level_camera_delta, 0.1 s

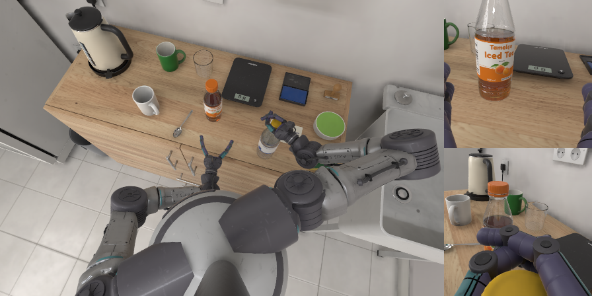R 126 601 340, -68 -1 74, 73 -15 67, 0, tips 0 16 82, 8 -18 85, -8 -11 89. L -19 695 295, 14 0 99, 99 0 -14, 83, tips 0 50 96, 8 -49 97, -8 -49 97. Camera 821, 0 93 36, 100 0 0

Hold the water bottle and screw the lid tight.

R525503490500504499500t500506495i500496496m500485488 L500500500500500500500i500500500m500500500
